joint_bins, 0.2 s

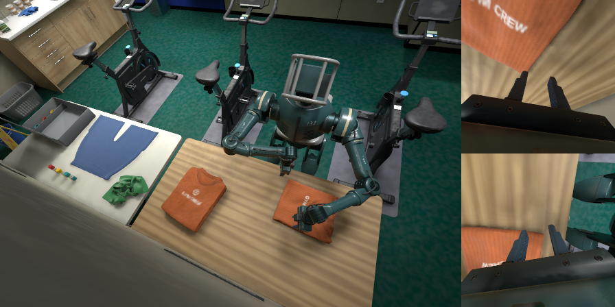R joints 93 13 -94 119 93 -94 0, 293 -16 934, 1 -14 -99, -96 -27 3, 39. L joints 71 33 -63 81 -97 89 -30, 547 132 937, 5 -32 -95, 96 28 -5, 39. Torso joints 373. Base. Camera 869 80 2079, -43 -32 -85, -41 90 -13

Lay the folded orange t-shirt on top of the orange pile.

126 103 118 107 129 120 149 98 121 123 127 128 128 118 115 97 128 128 128 128
